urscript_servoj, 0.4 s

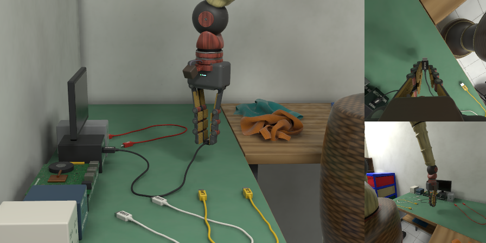R joints -25 10 38 109 -1 23 105, 434 182 79, 1 -1 -100, -98 -19 -1, 19. Torso joints 246. Base. Camera -336 1111 432, 65 -71 -26, -74 -68 0
servoj([-0.4295, 0.1685, 0.6575, 1.8959, -0.0254, 0.4068, 1.8373])
rq_move(219)
set_torso([0.246])
set_base([0.000, 0.000, 0.0000])

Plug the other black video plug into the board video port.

servoj([-0.5467, 0.2014, 0.6119, 1.8266, 0.0013, 0.4978, 1.2556])
rq_move(255)
set_base([0.000, 0.000, 0.0001])
